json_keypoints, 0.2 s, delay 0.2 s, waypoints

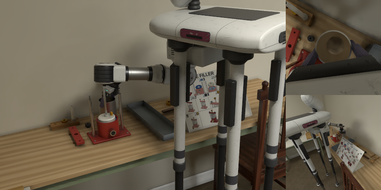R 732 100 120, 38 15 -91, 36 -93 -1, 99. Base. Camera -789 1124 894, 70 -60 -38, -66 -75 -5
{"arm": {"points": [686.5, 81.3, 229.2, 710.2, 155.2, 120.0, 753.6, 44.4, 119.3]}, "base": [0.0, 0.0, 0.000]}

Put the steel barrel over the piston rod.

{"arm": {"points": [685.7, 81.2, 248.8, 711.5, 148.7, 139.1, 750.9, 49.4, 139.3]}, "base": [-0.3, 0.0, 0.000]}
